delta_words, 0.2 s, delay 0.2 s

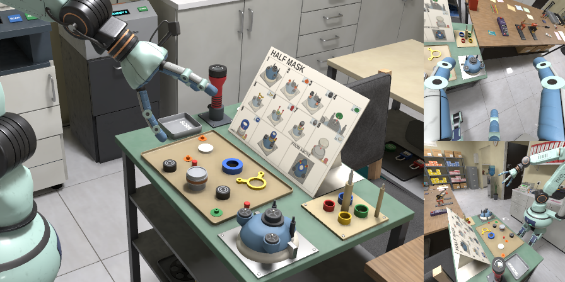R -31 489 952, 75 66 -10, -13 0 -99, 142, tips 0 -82 147, 71 41 147, -71 41 147. Base. Camera 896, 1 52 86, 100 -3 0

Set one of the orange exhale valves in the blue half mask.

R down 4 away 25 tipnear 6 ccw 10 tipright 1 close 21t500514499i488493499m512493499 B500500500
